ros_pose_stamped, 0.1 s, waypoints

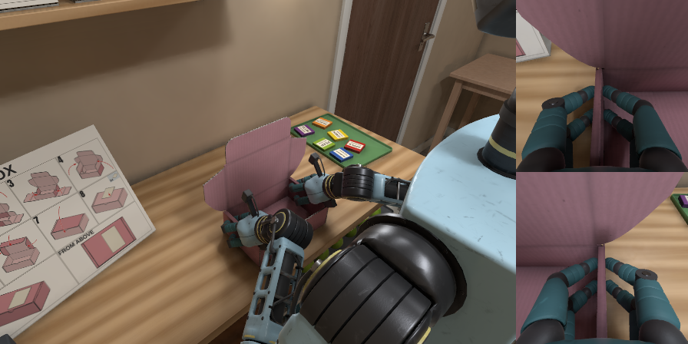R 464 -128 48, 79 -4 -62, -4 -100 0, 5, tips 19 -11 130, 19 10 131, -19 10 130, -19 -11 130. L 471 88 42, 79 1 -61, -3 -100 -6, 4, tips 19 6 130, 19 -14 130, -19 -13 130, -19 8 128. Base. Camera 7 426 659, 59 -52 -61, -66 -75 1
right_pose: {position: {x: 0.4638, y: -0.1283, z: 0.0478}, orientation: {x: 0.899, y: -0.018, z: 0.438, w: 0.011}}
right_gripper: {position: 0.0047}
right_thumb: {thumb_x: 0.0187, thumb_y: -0.0108, thumb_z: 0.1304}
right_index: {index_x: 0.0186, index_y: 0.0101, index_z: 0.1307}
right_middle: {middle_x: -0.0186, middle_y: 0.0102, middle_z: 0.1305}
right_ring: {ring_x: -0.0186, ring_y: -0.0106, ring_z: 0.1303}
left_pose: {position: {x: 0.4708, y: 0.0883, z: 0.0418}, orientation: {x: -0.897, y: 0.028, z: -0.441, w: 0.019}}
left_gripper: {position: 0.0037}
left_thumb: {thumb_x: 0.0193, thumb_y: 0.0062, thumb_z: 0.1296}
left_index: {index_x: 0.0186, index_y: -0.0137, index_z: 0.1300}
left_middle: {middle_x: -0.0186, middle_y: -0.0126, middle_z: 0.1296}
left_ring: {ring_x: -0.0186, ring_y: 0.0082, ring_z: 0.1277}
base: {forward: 0.0000, left: 0.0000, turn_left: 0.000}

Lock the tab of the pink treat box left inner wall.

right_pose: {position: {x: 0.4642, y: -0.1283, z: 0.0480}, orientation: {x: 0.899, y: -0.013, z: 0.437, w: 0.011}}
right_gripper: {position: 0.0000}
right_thumb: {thumb_x: 0.0186, thumb_y: -0.0045, thumb_z: 0.1282}
right_index: {index_x: 0.0186, index_y: -0.0022, index_z: 0.1255}
right_middle: {middle_x: -0.0186, middle_y: -0.0020, middle_z: 0.1256}
right_ring: {ring_x: -0.0186, ring_y: 0.0032, ring_z: 0.1239}
left_pose: {position: {x: 0.4696, y: 0.0869, z: 0.0305}, orientation: {x: -0.897, y: 0.030, z: -0.441, w: 0.023}}
left_gripper: {position: 0.0000}
left_thumb: {thumb_x: 0.0187, thumb_y: -0.0021, thumb_z: 0.1258}
left_index: {index_x: 0.0186, index_y: 0.0009, index_z: 0.1239}
left_middle: {middle_x: -0.0186, middle_y: 0.0004, middle_z: 0.1246}
left_ring: {ring_x: -0.0186, ring_y: 0.0030, ring_z: 0.1251}
base: {forward: 0.0001, left: -0.0007, turn_left: 0.000}
